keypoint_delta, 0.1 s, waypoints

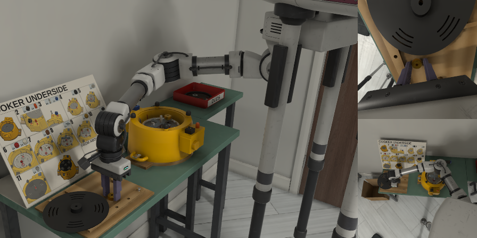R -170 663 938, 0 100 -1, -84 0 55, 31. Base. Camera 1447, 2 41 91, 100 -4 0

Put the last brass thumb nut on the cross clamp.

R501500500473500517524499483 B500500500
